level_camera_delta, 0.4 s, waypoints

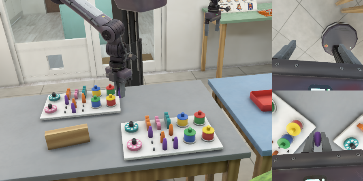R -100 583 1062, 0 100 0, 77 0 -64, 17. L 437 513 1672, 0 100 -1, -70 0 -72, 110. Base. Camera 686, -3 47 88, 100 5 0

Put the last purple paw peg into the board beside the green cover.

R340514507500500500483 L500500500 B500500500
